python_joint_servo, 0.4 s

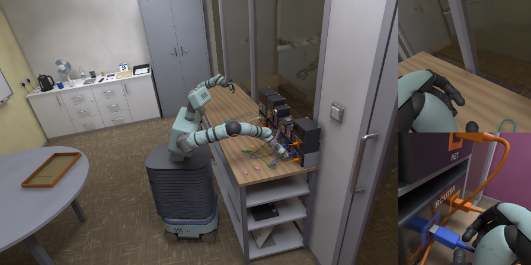R joints 130 36 -126 76 -127 74 -40, 749 -144 23, 54 17 -83, 30 -95 0, 5, tips 14 26 91, 15 52 91, 5 37 62. L joints 141 129 -85 131 -156 131 -113, 423 482 241, 52 -5 -85, -10 -100 0, 15, tips 14 -20 91, 14 -59 92, 6 -36 62. Torso joints 95. Base. Camera 495 -1503 1013, -18 85 -49, 98 13 -13
right.servo_j([2.270, 0.624, -2.199, 1.323, -2.218, 1.285, -0.694])
right.gripper.move(0.005)
right.move_thumb(0.014, 0.026, 0.091)
right.move_index(0.015, 0.052, 0.091)
right.move_middle(0.005, 0.037, 0.062)
left.servo_j([2.462, 2.252, -1.476, 2.285, -2.715, 2.295, -1.980])
left.gripper.move(0.015)
left.move_thumb(0.014, -0.020, 0.091)
left.move_index(0.014, -0.059, 0.092)
left.move_middle(0.006, -0.036, 0.062)
torso.move(0.095)
base.move(0.000, 0.000, 0.000)

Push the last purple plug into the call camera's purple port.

right.servo_j([2.268, 0.622, -2.199, 1.319, -2.217, 1.284, -0.696])
right.gripper.move(0.001)
right.move_thumb(0.014, 0.028, 0.090)
right.move_index(0.015, 0.047, 0.091)
right.move_middle(0.005, 0.037, 0.063)
